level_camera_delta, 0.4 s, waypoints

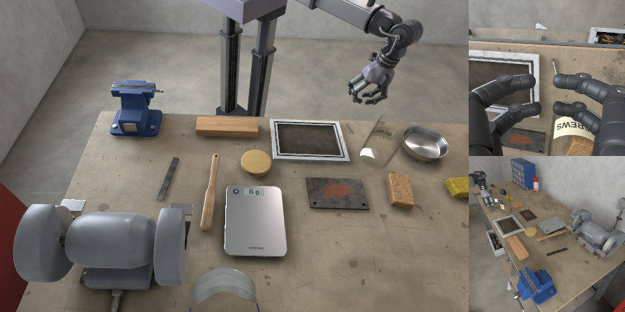R 459 669 785, -15 99 0, 99 15 4, 17, tips 18 -19 130, 18 14 130, -18 14 130, -18 -14 130. Camera 796, 3 78 62, 100 -4 0

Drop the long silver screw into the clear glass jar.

R500597500500500500498t500502501i500501501m500501501r500499501
